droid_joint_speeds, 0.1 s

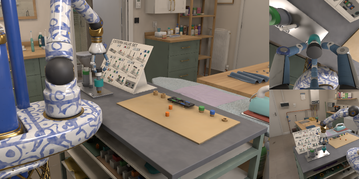R joints -66 26 -27 99 13 58 120, 382 328 152, 0 0 -100, 7 -100 0, 50, tips 0 -33 146, 29 15 146, -28 17 146. Torso joints 585. Base. Camera -250 -947 503, 54 78 -32, 82 -57 0

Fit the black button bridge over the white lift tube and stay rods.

[0.00, 0.00, 0.00, 0.00, 0.00, 0.00, 0.00, 0.62, 0.000, 0.000, 0.000, 0.000, 0.000, 0.000, 0.019, -0.010, 0.002, 0.000, 0.000, 0.000, 0.00]
